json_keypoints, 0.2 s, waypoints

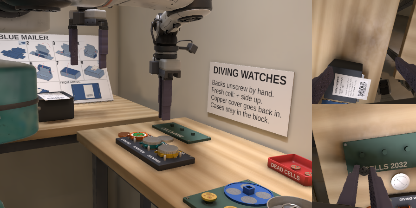R 578 -45 47, 1 0 -100, -58 -81 -1, 19. L 526 234 180, 0 0 -100, 0 -100 0, 128. Base. Camera -191 -619 277, 77 61 -20, 62 -78 3
{"right": {"points": [576.0, -45.1, 166.7, 589.0, -29.0, 46.9, 566.2, -60.9, 46.6]}, "left": {"points": [526.5, 234.3, 300.3, 526.5, 160.2, 180.4, 526.3, 308.2, 180.1]}, "base": [0.0, 0.0, 0.000]}

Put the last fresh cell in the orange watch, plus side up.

{"right": {"points": [530.8, -54.8, 179.7, 540.3, -38.5, 59.8, 521.6, -70.7, 59.7]}, "left": {"points": [526.4, 234.0, 300.4, 526.4, 159.9, 180.5, 526.2, 307.9, 180.4]}, "base": [-0.2, 0.0, 0.000]}
